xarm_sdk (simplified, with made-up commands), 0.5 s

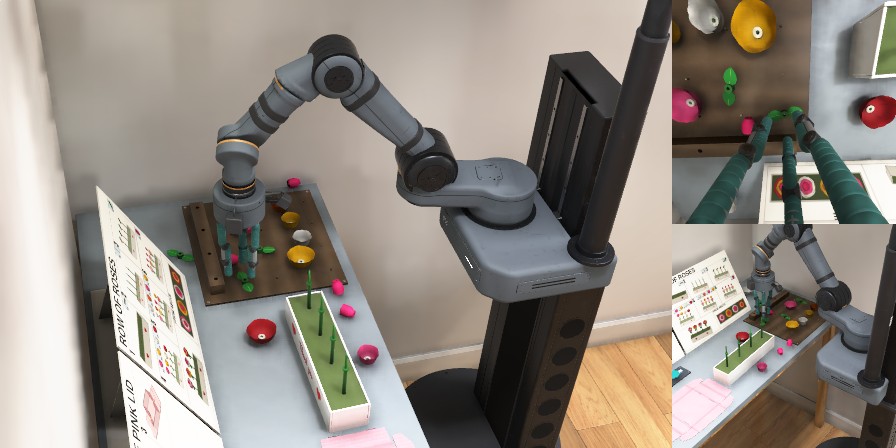R 572 -79 50, 0 -1 -100, -65 76 -1, 38. Base. Camera 821 1331 1332, -23 -74 -63, -96 27 5
arm.set_servo_cartesian([572.5, -79.0, 49.7, -179.6, -0.4, -139.8])
arm.set_gripper_position(252)
base.move(0.0, 0.0, 0.0)

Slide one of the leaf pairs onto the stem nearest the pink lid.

arm.set_servo_cartesian([564.2, -79.4, 42.2, -179.6, -0.4, -139.8])
base.move(0.0, 0.1, 0.0)
